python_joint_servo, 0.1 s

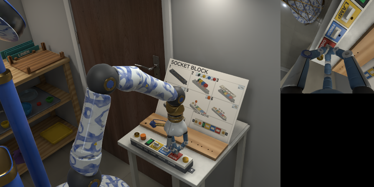R joints -12 18 -9 112 3 53 -14, 457 30 77, -4 -1 -100, 96 26 -4, 3, tips 0 -11 147, 7 6 145, -6 6 145. Torso joints 495. Base. Camera -102 -731 934, 41 75 -52, 84 -53 -10
arm.servo_j([-0.218, 0.307, -0.164, 1.954, 0.056, 0.927, -0.242])
arm.gripper.move(0.003)
arm.move_thumb(0.000, -0.011, 0.147)
arm.move_index(0.007, 0.006, 0.145)
arm.move_middle(-0.006, 0.006, 0.145)
torso.move(0.495)
base.move(0.000, 0.000, 0.000)

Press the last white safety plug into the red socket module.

arm.servo_j([-0.218, 0.310, -0.164, 1.953, 0.057, 0.926, -0.243])
arm.gripper.move(0.000)
arm.move_thumb(0.000, -0.001, 0.142)
arm.move_index(0.001, 0.000, 0.141)
arm.move_middle(0.001, -0.001, 0.140)
